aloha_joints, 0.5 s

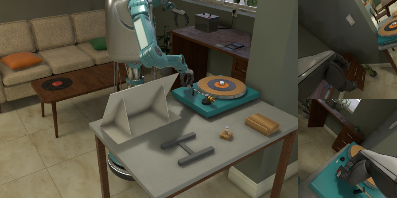R joints 14 58 -60 117 23 -34 33, 311 -188 104, -3 9 -100, 81 58 3, 9, tips 19 33 124, 20 58 125, 2 55 124. L joints -29 53 36 129 65 -61 0, 362 403 320, 17 -4 -98, -95 25 -17, 48, tips 15 -15 124, 21 -79 125, 4 -78 125. Torso joints 456. Base. Camera 14 -1855 904, 4 88 -47, 100 -5 -1
[-0.509, 0.932, 0.620, 2.252, 1.127, -1.057, -0.005, 0.50, 0.015, -0.015, 0.124, 0.021, -0.079, 0.125, 0.004, -0.078, 0.125, 0.240, 1.015, -1.043, 2.038, 0.396, -0.597, 0.572, 0.09, 0.019, 0.033, 0.124, 0.020, 0.058, 0.125, 0.002, 0.055, 0.124, 0.456, 0.000, 0.000, 0.000]

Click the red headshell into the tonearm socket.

[-0.506, 0.935, 0.616, 2.253, 1.125, -1.057, -0.001, 0.50, 0.015, -0.015, 0.124, 0.021, -0.079, 0.125, 0.004, -0.079, 0.125, 0.233, 1.007, -1.033, 2.043, 0.370, -0.621, 0.581, 0.00, 0.021, 0.070, 0.105, 0.020, 0.033, 0.113, 0.005, 0.043, 0.118, 0.456, 0.000, 0.000, 0.000]
